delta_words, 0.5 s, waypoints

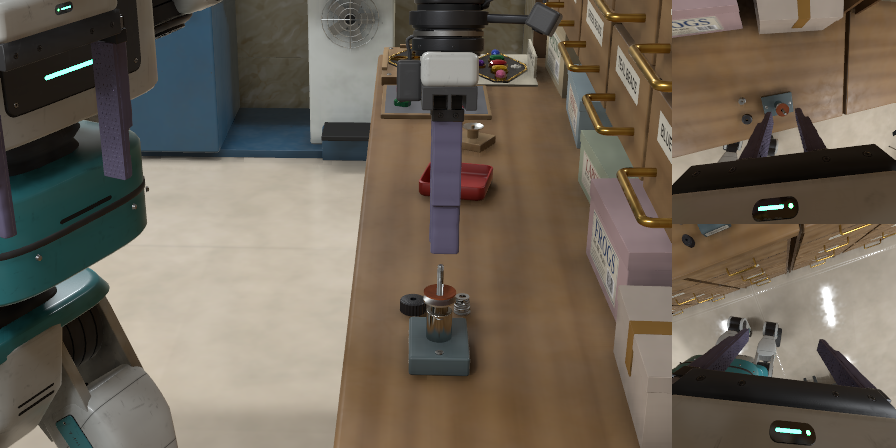R -227 337 847, 0 100 0, -49 0 -87, 128. L 94 419 934, -2 97 -24, -6 -24 -97, 42. Camera 1400, 0 40 92, 100 1 0

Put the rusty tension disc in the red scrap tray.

R right 0 L left 3 down 47 near 6 tipaway 0
